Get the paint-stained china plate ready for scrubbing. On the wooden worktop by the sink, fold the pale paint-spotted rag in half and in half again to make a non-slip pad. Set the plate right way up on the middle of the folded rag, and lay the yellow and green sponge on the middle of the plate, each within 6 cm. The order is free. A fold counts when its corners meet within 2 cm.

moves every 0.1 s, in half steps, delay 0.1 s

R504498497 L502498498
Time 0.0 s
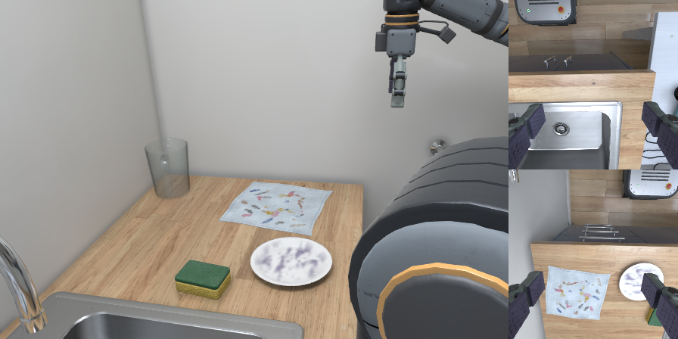C524 R572560470500600500477500403106e646536466 L519577278500600500477500403106e585495238

R502500498
R496506499500506502500
R486516500499514506500
R470530501498524510500
R454542501496532515500e475556508
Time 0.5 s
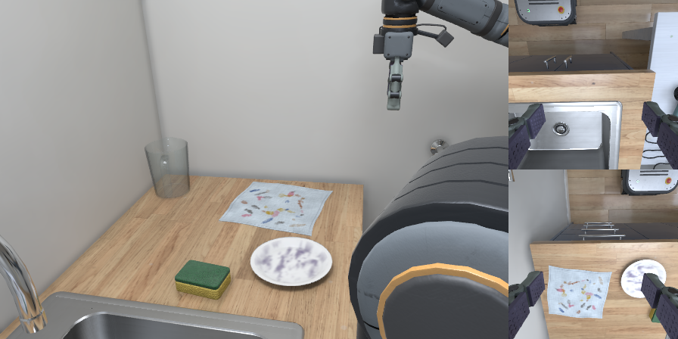C524 R569563470497600499469498405106e644539467 L519577278500600500477500403106e585495238

R439556499495542519500e471560507 L502500500
R426564493491552522500e468578505
R415572487488562526500e460584500
R404578481482570529500e457594495
R395582474476576530500e455606487
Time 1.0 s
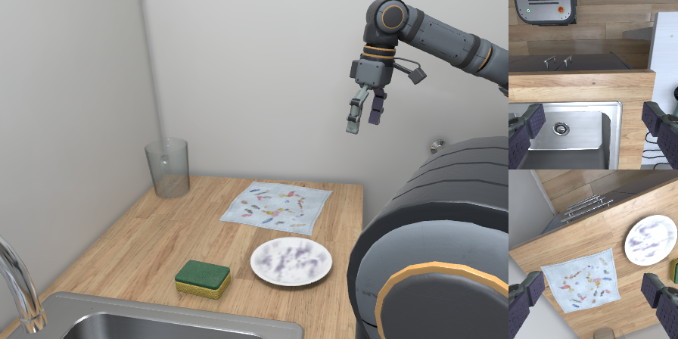C524 R551578469479598496434483427106e637556468 L519578278500600500477500403106e585495238

R389584465468582531500
R386582455463586532500
R384580445457590533500
R387574437449590534500
R392566430442590533500
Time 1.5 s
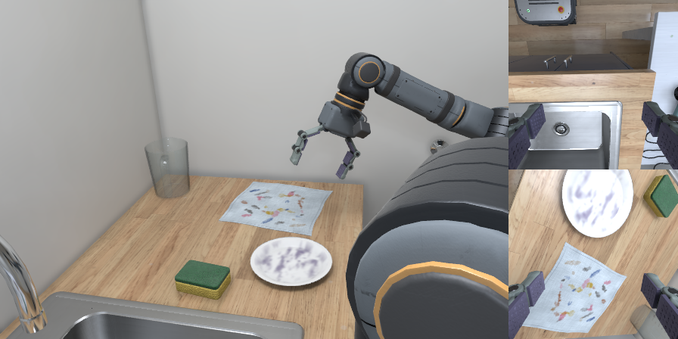C524 R527596461455589492412454486106e627578461 L519578279500600500477500403106e585495238

R399556427438586530500 L504498497
R407546423436584528500
R415538422433578527500
R425530423431574527500
R436520427433566525500
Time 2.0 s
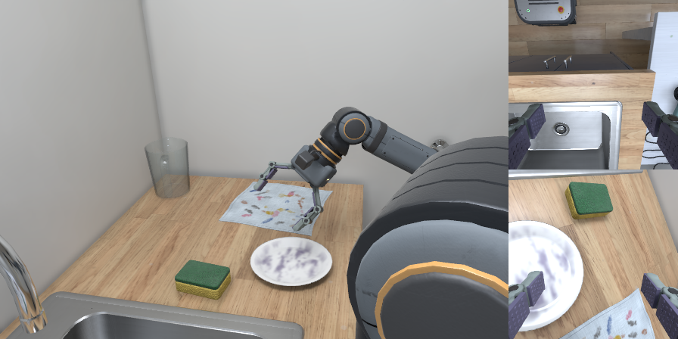C524 R503609442428569490446454570106e617604438 L519577278500600500477500403106e585495238

R447512433437558522500
R456506440442550519500
R464502449448544516500
R473500458455536513500
R481498467465526512500
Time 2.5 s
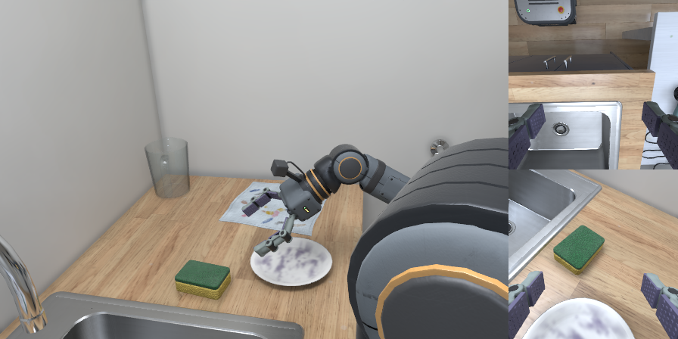C524 R492611429416554494485488598106e613614419 L519578278500600500477500403106e585495238

R488496476475518510500
R494496487485512506500
hold
hold
hold
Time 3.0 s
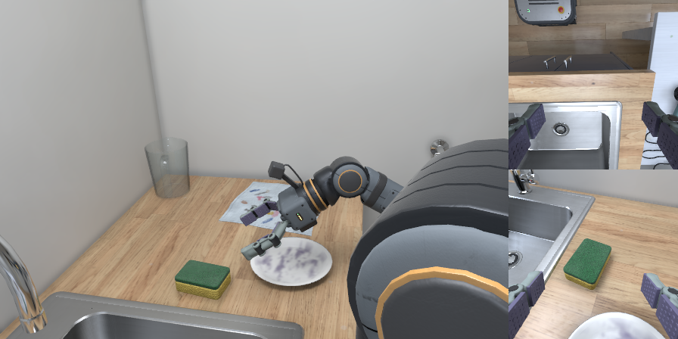C524 R490611425413550496495500600106e613615414 L519578278500600500477500403106e585495238

hold
hold
hold
R504496501
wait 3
R479526493500498500500
R455552485
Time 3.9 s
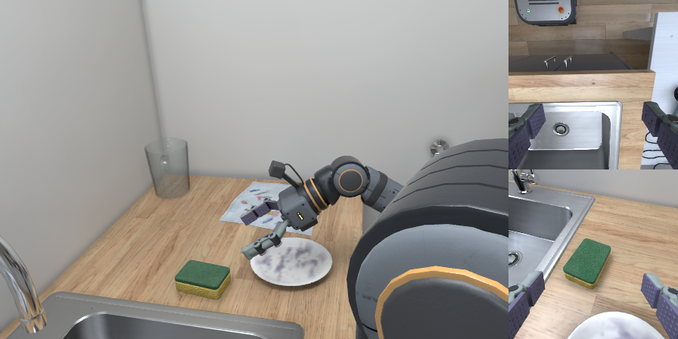C524 R490611426413550496495500600106e612615414 L519578278500600500477500403106e585495238

R440570479
R440568479500498500500
R449558486
R460542492
R473526496
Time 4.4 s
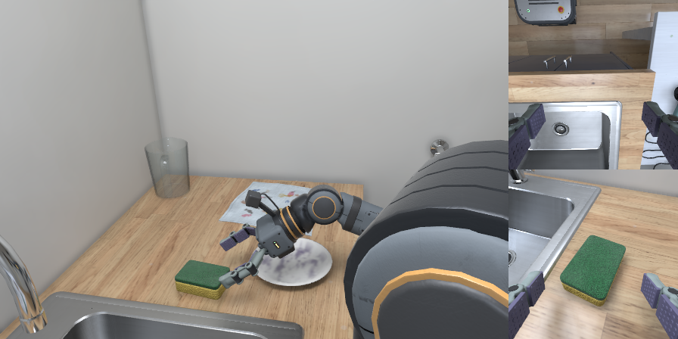C524 R477626422414550494493500600106e603614406 L519578278500600500477500403106e585495238

R484516499
hold
hold
hold
R502498502500500500460
R502498502500500500460
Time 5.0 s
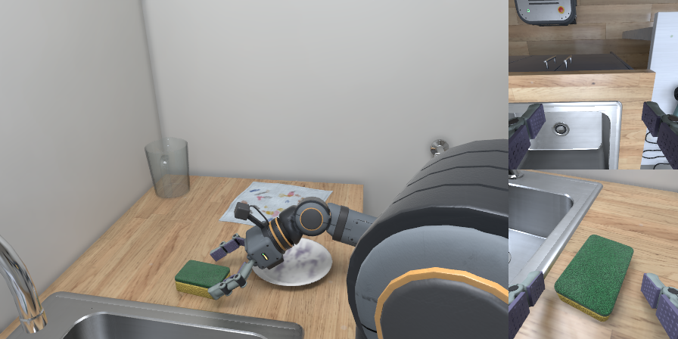C524 R474629421414550494493500600106e601613405 L519578278500600500477500403106e585495238

R502498502500500500460
R502498502498500500460
R502498500498500500460
R502498500500500500469
hold
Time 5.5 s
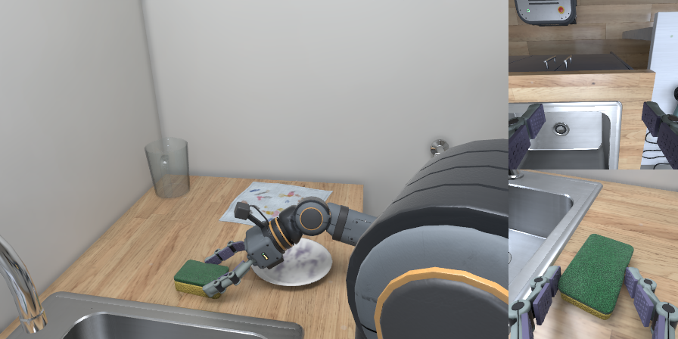C524 R473629421414550494493500600062e601613405 L519578278500600500477500403106e585495238

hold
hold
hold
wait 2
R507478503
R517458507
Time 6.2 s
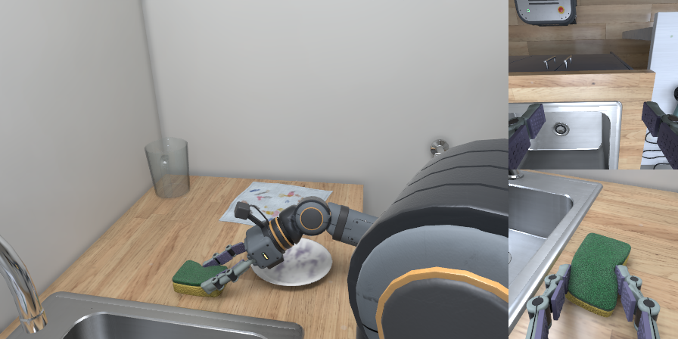C524 R474628421414550494493500600052e601613405 L519578278500600500477500403106e585495238

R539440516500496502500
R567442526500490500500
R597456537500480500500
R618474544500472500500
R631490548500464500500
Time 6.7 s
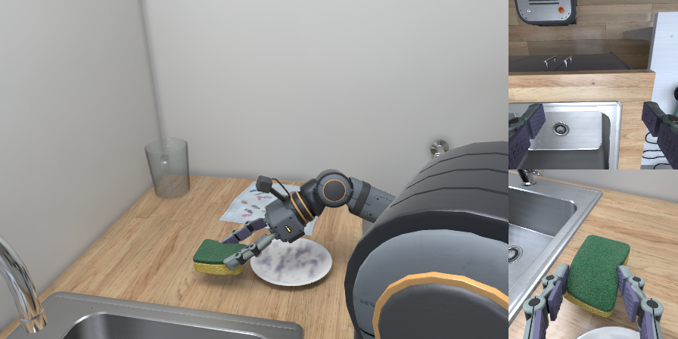C524 R487618426414550488485500599057e609614414 L519578278500600500477500403106e585495238

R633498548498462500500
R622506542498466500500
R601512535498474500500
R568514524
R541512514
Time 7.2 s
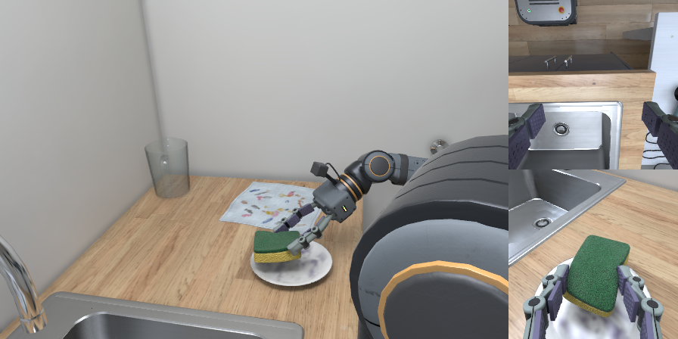C524 R514619436420550467462500592057e639599446 L519577279500600500477500403106e585495238

R519508505
hold
hold
hold
R504510501
R504524499
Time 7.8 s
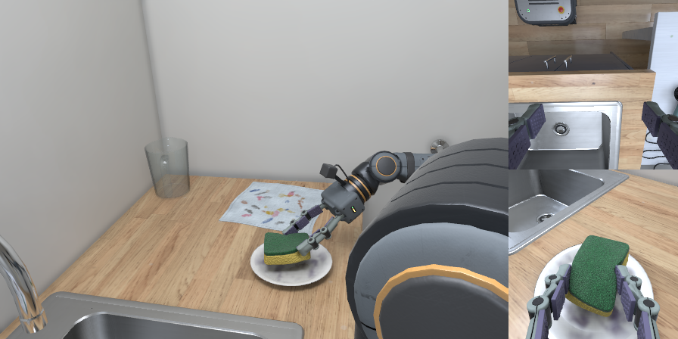C524 R517621437420550466461500592052e644592451 L519577278500600500477500403106e585495238

R502532500
R502530500
R502520500
R502512500500500500528
hold
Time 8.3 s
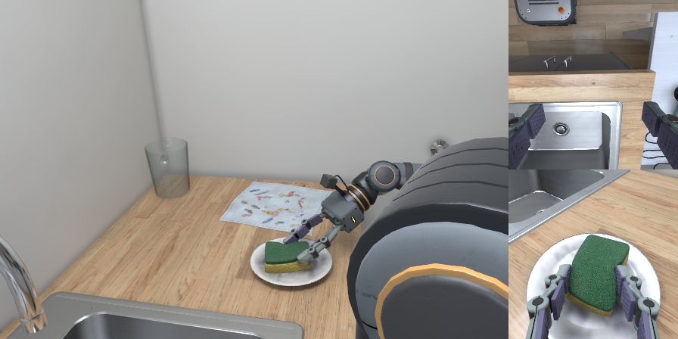C524 R517627437420550466461500592052e644597447 L519577278500600500477500403106e585495238

R502502500
hold
hold
hold
hold
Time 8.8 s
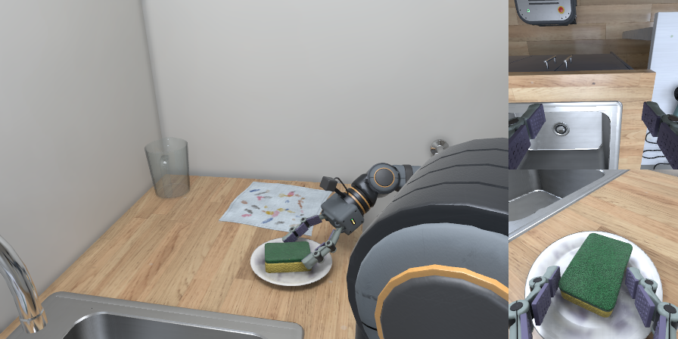C524 R517628437420550466461500592080e644597447 L519578278500600500477500403106e585495238

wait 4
R502498498
hold
hold
hold
R502474500500500500510
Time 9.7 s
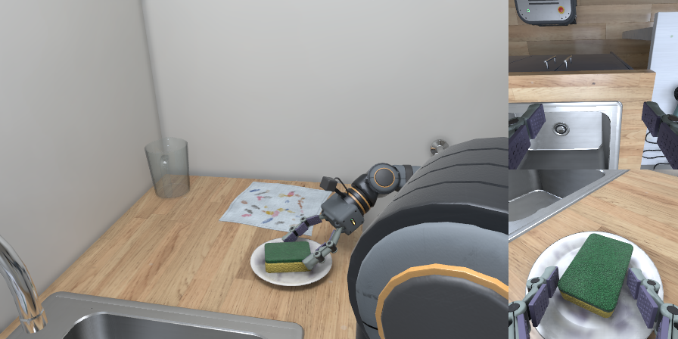C524 R517628437420550466461500592080e644597447 L519577278500600500477500403106e585495238

R502450502502500498460
R506438511506498489460
R510446523511498478460
R514464540520500458460
R519480556528502443460
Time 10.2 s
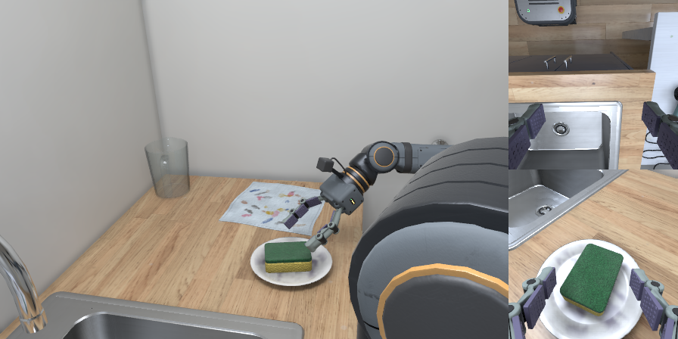C524 R519617441428562469460500592075e641589454 L519577278500600500477500403106e585495238

R523490569534502432460
R526494575536502430469
R525502571532502434500
R525512567526502445500
R523530559516500463500
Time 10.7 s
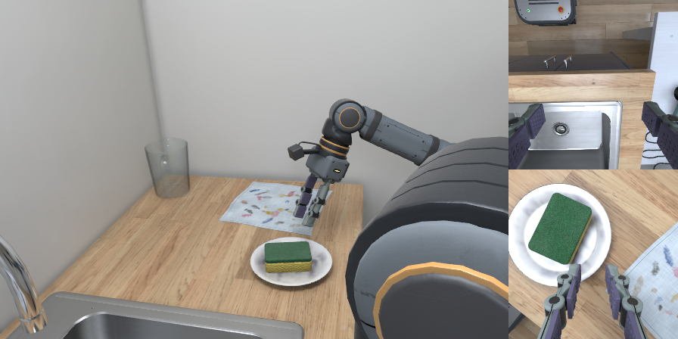C524 R524617457468594489461497592030e615596447 L519578278500600500477500403106e585495238

R521544553509500480500
R517544542505500491500
R513534530
R507518517
hold
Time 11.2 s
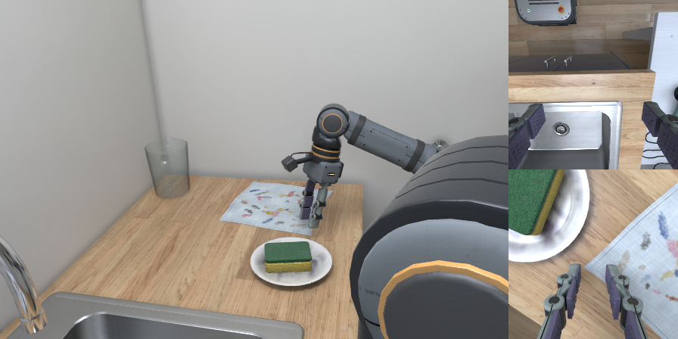C524 R527625467477597493460498592030e613596446 L519577278500600500477500403106e585495238

R502500500
hold
hold
hold
R500502498
R500506498
